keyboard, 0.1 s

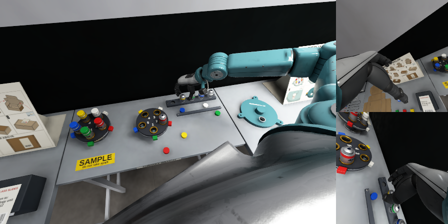R 77 463 437, 0 100 0, -80 0 60, 40, tips 14 19 124, 24 74 126, 7 74 125. L -510 61 90, 0 100 0, 52 0 -86, 96, tips 15 12 123, 21 -106 124, 4 -106 125. Base. Head -31 54. Camera 589, 0 81 59, 100 0 0

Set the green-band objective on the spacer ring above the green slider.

R> d14 f8 w16 x1
